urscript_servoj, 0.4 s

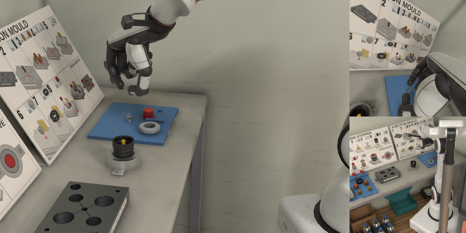R joints 37 -5 118 -36 37 32, 477 -349 130, 4 -2 -100, 50 -87 4, 12, tips 24 42 154, 25 89 156, 9 61 105, -14 57 94, -30 55 84. Torso joints 364. Camera 578 710 542, -18 -89 -41, -98 19 2
servoj([0.6389, -0.0904, 2.0650, -0.6233, 0.6529, 0.5618])
rq_move(233)
set_thumb([0.024, 0.042, 0.154])
set_index([0.025, 0.089, 0.156])
set_middle([0.009, 0.061, 0.105])
set_ring([-0.014, 0.057, 0.094])
set_little([-0.030, 0.055, 0.084])
set_torso([0.364])

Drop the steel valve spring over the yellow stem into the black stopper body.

servoj([0.6471, 0.0415, 1.9802, -0.9227, 0.7884, 0.9689])
rq_move(236)
set_thumb([0.024, 0.043, 0.155])
set_index([0.025, 0.090, 0.156])
set_ring([-0.014, 0.057, 0.095])
